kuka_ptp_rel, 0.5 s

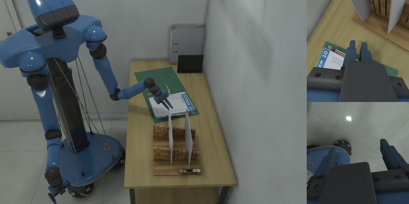R joints 31 14 90 0 -104 -31, 459 -443 713, 0 0 -100, 0 -100 0, 94. L joints 23 9 121 9 -83 -48, 578 384 920, 74 14 -66, -27 -84 -47, 13. Torso joints 576. Base. Camera 1364 -659 2155, -50 55 -67, 74 67 1

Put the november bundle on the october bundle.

R: PTP_REL {A1 0.06, A2 0.00, A3 -0.02, A4 0.03, A5 0.02, A6 -0.05}
L: PTP_REL {A1 11.94, A2 22.14, A3 -34.72, A4 42.50, A5 -7.36, A6 -14.42}
